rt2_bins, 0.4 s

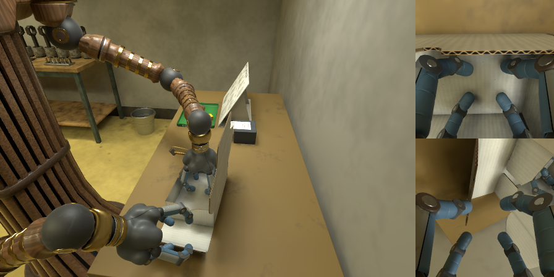R 672 -251 110, 48 53 -70, 47 52 71, 69, tips 0 -41 177, 47 0 179, 0 47 179, -47 0 179. L 671 36 18, 1 2 -100, -68 74 1, 67, tips 0 47 176, 39 1 175, 0 -39 175, -42 0 176. Base. Camera 831 -591 659, -18 82 -55, 98 21 -1

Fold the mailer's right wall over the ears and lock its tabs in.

0 123 110 117 115 139 178 152 128 125 129 128 128 128 128 128 128 128 128 128 128 128 128 128 128 128 164 128 128 128 128 128 128 128 128 128 127 129 128 128 128 128
